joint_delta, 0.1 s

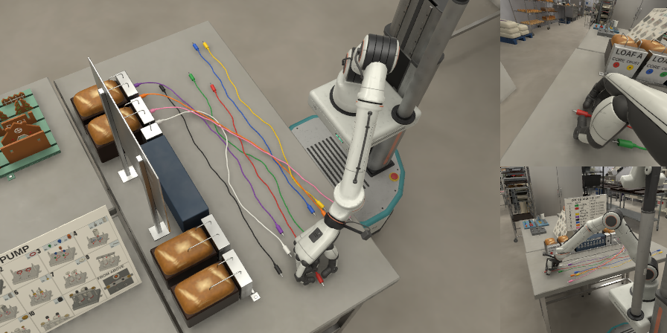R joints -48 30 103 -76 21 122, 567 518 -2, 5 43 -90, 99 -12 0, 9, tips 25 45 154, 25 88 156, 9 62 105, -14 57 94, -31 55 85. Torso joints 414. Base. Camera 1070 840 1583, -29 -42 -86, -86 51 4

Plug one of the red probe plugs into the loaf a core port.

R499503501491501511499t499501500i500499500m500500500r500501499l500500500 B500500500
